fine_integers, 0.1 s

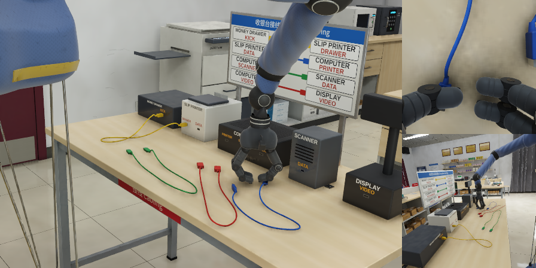R 650 -371 809, 0 0 -100, -65 76 0, 13, tips 0 -19 158, 15 17 160, -15 17 160. Base. Camera -562 -1204 1426, 72 63 -31, 67 -74 4
64994,-37110,80918,-10840,29467,48,1343,0,-1865,15795,1517,1715,15969,-1517,1741,15972,0,0,0

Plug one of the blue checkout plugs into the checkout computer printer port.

65739,-37455,81057,-9600,29897,70,1501,0,-1940,15832,1517,1742,15984,-1517,1764,15967,-2,-4,1
